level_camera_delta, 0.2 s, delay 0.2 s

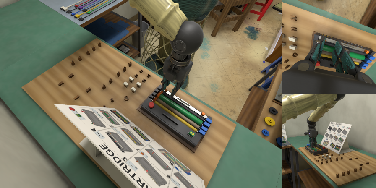R 128 486 332, 1 100 -1, 78 -1 -63, 32. Camera 585, 1 85 52, 100 -1 0

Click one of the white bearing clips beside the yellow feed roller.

R419512561501499500500
